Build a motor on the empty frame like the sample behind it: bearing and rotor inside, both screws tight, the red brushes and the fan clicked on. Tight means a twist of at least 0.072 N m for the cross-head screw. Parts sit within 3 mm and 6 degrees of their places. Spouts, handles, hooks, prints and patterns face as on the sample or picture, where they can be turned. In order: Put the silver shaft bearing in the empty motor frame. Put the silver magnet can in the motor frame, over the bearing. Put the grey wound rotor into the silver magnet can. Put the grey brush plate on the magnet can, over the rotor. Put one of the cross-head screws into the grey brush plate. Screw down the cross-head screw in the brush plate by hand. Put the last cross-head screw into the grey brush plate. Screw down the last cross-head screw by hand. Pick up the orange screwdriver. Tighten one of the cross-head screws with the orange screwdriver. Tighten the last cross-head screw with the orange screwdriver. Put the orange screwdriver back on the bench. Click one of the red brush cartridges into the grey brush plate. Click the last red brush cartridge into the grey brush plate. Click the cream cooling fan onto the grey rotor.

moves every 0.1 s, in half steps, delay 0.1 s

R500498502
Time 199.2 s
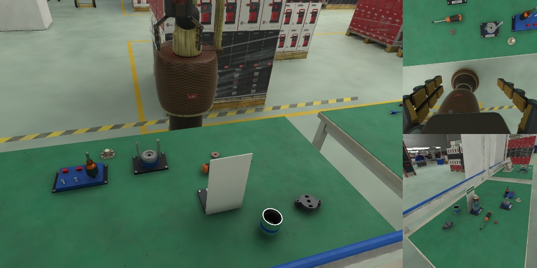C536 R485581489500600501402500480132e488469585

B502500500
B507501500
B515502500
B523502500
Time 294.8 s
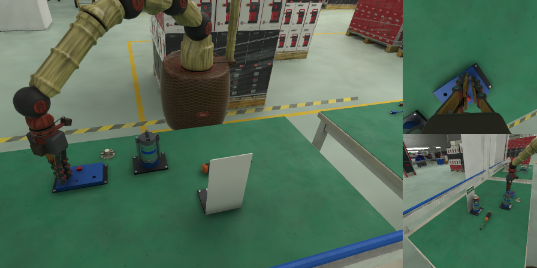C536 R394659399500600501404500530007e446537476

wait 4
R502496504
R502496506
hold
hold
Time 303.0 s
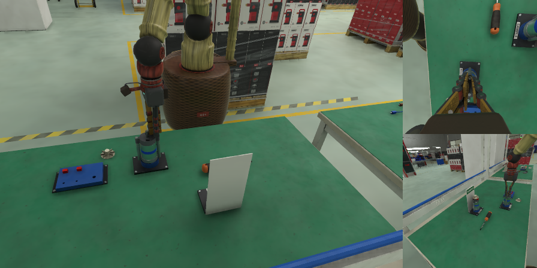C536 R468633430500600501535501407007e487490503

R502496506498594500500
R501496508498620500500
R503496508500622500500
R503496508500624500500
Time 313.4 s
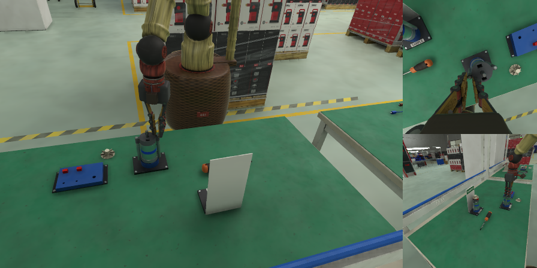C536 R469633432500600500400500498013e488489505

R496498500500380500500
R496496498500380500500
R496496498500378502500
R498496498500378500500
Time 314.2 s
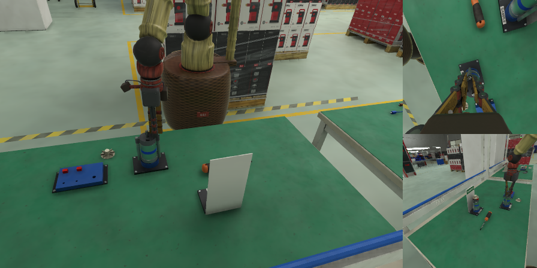C536 R468633430500600501522501402012e487490503

R502496500498476500500
R500496504498540502500
R500496506500590500500
R501496508500616500500
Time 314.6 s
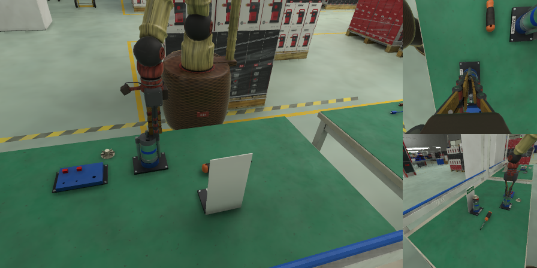C536 R468633430500600500507500400007e487490504

R503496508500622500500
R503496508500622500500
R505496508500622500500
R506496506500622500500
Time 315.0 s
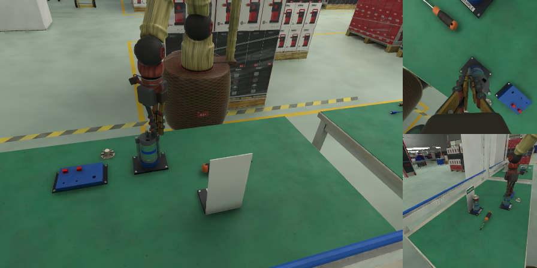C536 R468633431500600500430500428007e488490504

R508496507500622500500
R508496505500622500500
R508496503500622500500
R508496503498622500500
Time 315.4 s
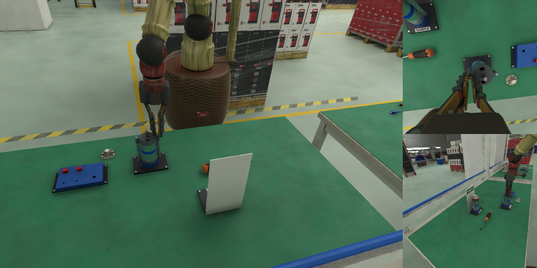C536 R469633432500600501400500504007e488490505

R508496501498622500500
R508496499498622500500
R506496498500622498500
R506496496498622498500
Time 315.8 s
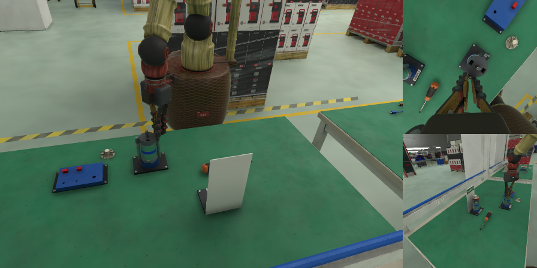C536 R470633431500600501437499577007e489490504

R504496496498622500500
R504496496498622500500
R502496496498622500500
R500496496498622500500
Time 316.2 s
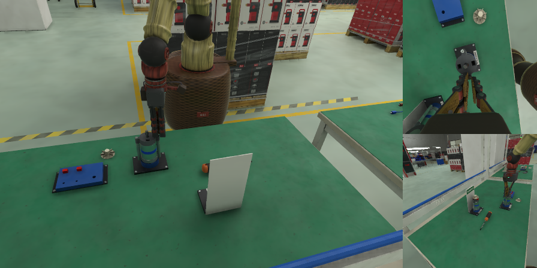C536 R471633430500600501516499599007e489490504

R500496496500622500500
R498496496498622500500
R496496498498622500510
R496496498498622500506
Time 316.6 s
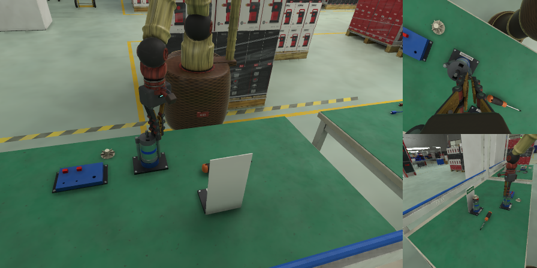C536 R470633429500600501584500554007e488490503

R496496500500614500500
R498496500500576500500
hold
hold
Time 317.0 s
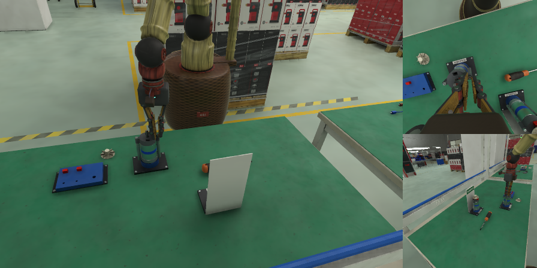C536 R469633429500600501600500502013e488491503

hold
hold
hold
R504496504500454500500
R506494504500406500500
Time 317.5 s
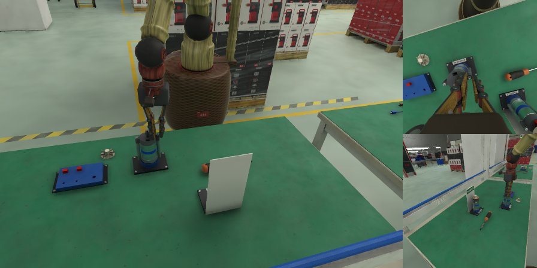C536 R469633429500600501599500512013e488491503

R508494505500380500500
R508496507498378500500
R506498506498378500500
R505498508500378500500
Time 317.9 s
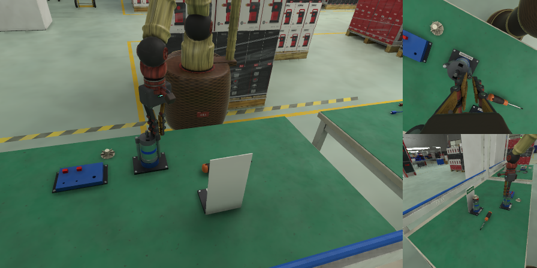C536 R471633429500600500566500575013e488490503

R503496508500378502500
R503496510500378500500
R501496510500378500500
R499496510500378500500
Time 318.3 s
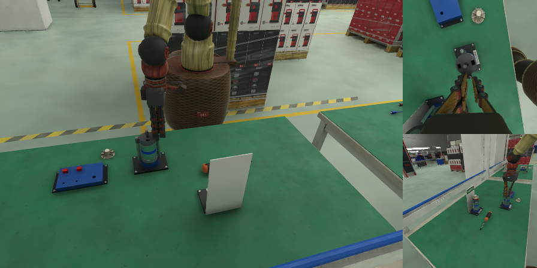C536 R471633431500600500478500597013e489490504

R497496508500378500500
R496496506500380500500
R496498506500380502500
R496498506500378502500
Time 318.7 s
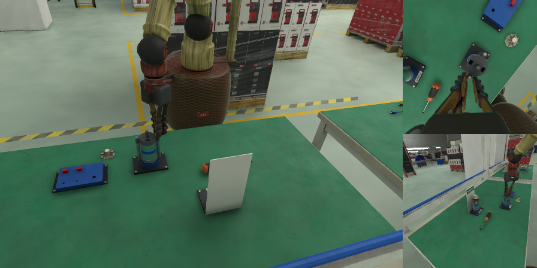C536 R470633432500600500418500558013e488489505

R496496504500378500500
R494496502500378500500
R494496500500378500500
R496498500500378502500
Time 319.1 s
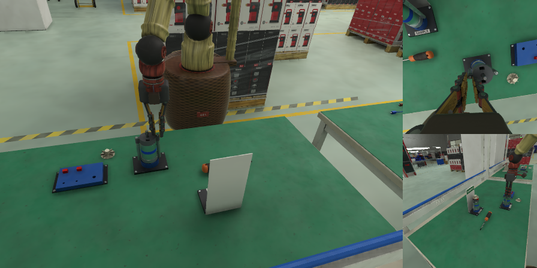C536 R469633432500600500403500477013e488489505

R496496498500378502500
R498496498500378500500
R498496498500378500500
R498498498500378500487
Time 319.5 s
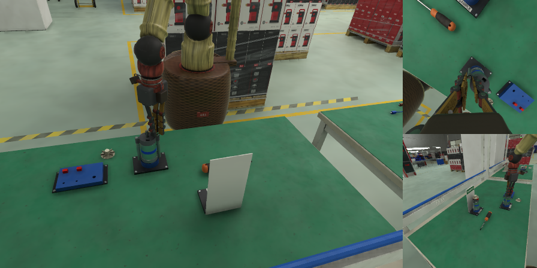C536 R468633431500600500462501408013e487490504

R500498496500378502500
R502498496500386500500
R502498498500424500500
R502498502500476500500
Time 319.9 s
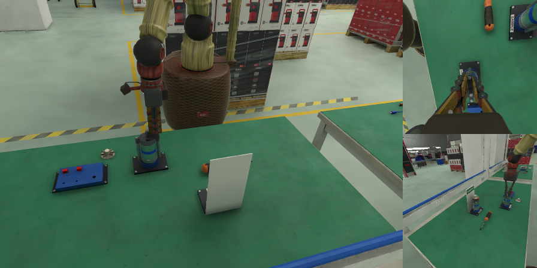C536 R468633430500600501533501406008e487490503

R502496504498542500500
R502496506498590500500
R501496508500616500500
R503496508500622500500
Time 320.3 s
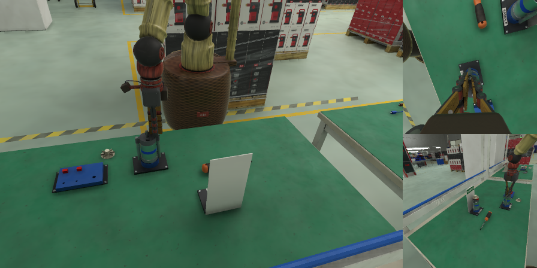C536 R468633431500600500486500401007e487490504

R503496508500622500500
R505496508500622500500
R506496506500622500500
R508496507500622500500
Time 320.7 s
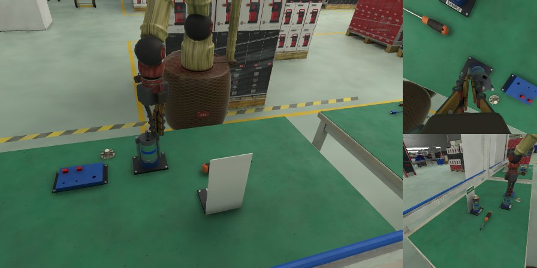C536 R468633432500600500417500445007e488490505

R508496505500622500500
R508496503500622500500
R508496503500622500500
R508496501498622500500
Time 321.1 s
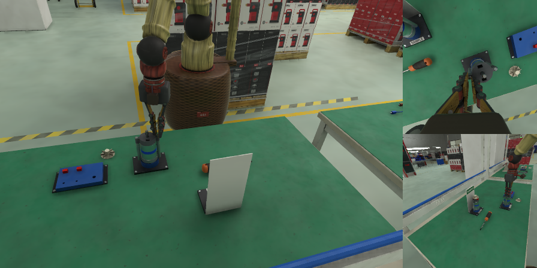C536 R470633432500600501403499525007e488490505

R508496499498622500500
R506496498498622498500
R506496496498622498500
R504496496500622500500
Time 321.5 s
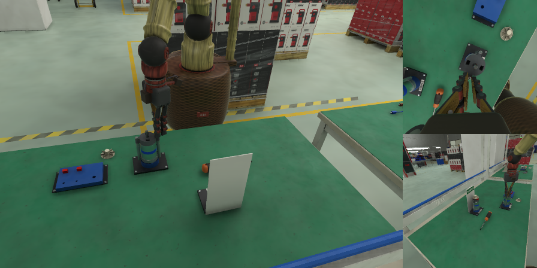C536 R471633431500600500455500589007e489490504

R504496496500622500500
R502496496498622500500
R500496496498622500500
R500496496498622500500
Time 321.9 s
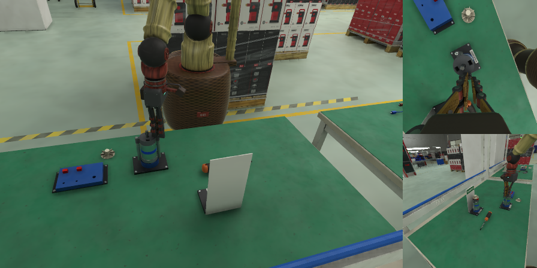C536 R471633430500600501536499593007e489490503

R498496496498622500500
R496496498498622500510
R496496498498622500506
R496496500500614500500
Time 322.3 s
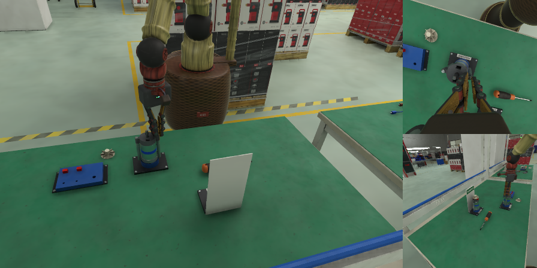C536 R470633429500600501594500535007e488491503

R498496500500574500500
R500496502500532502500
hold
hold
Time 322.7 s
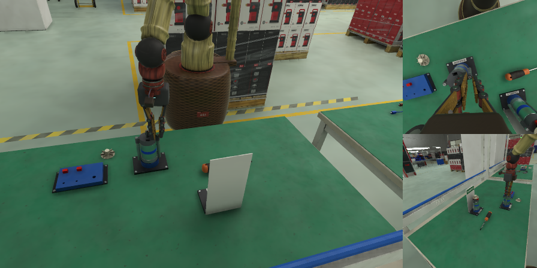C536 R469633429500600501600500502013e488491503

hold
hold
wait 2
R504494502500452500500
R506494502500406500500
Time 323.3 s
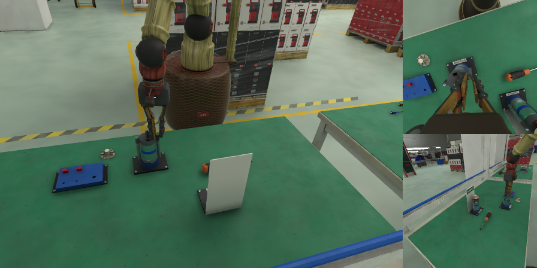C536 R469633429500600501599500512013e488491503

R508494505500380500500
R508496507500378500500
R508496507500378500500
R505498508500378500500
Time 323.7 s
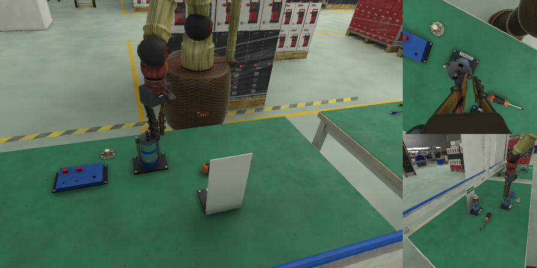C536 R471633429499600500558500582013e489490504

R503498508500378500500
R501498510500378500500
R501496508500378500500
R499496510502378500500
